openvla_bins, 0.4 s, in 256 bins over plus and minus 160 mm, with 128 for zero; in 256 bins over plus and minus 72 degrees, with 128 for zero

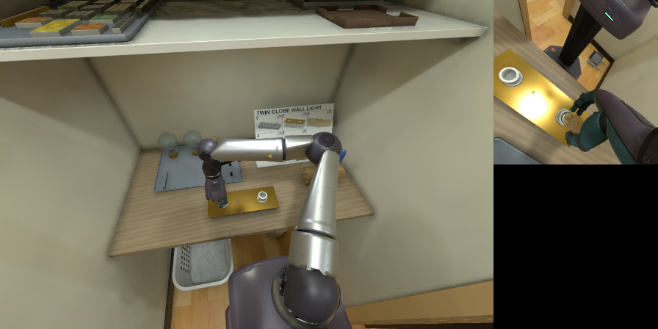R -104 120 762, -9 30 95, 20 94 -28, 39, tips 13 20 124, 24 73 125, 6 73 125, -10 43 55, -22 42 51. Base. Camera 1612, 0 -66 -75

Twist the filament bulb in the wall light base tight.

129 128 129 128 74 67 106 129 128 128 128 129 128 128 129 128 128 127 132 128 125 132 128 128 128
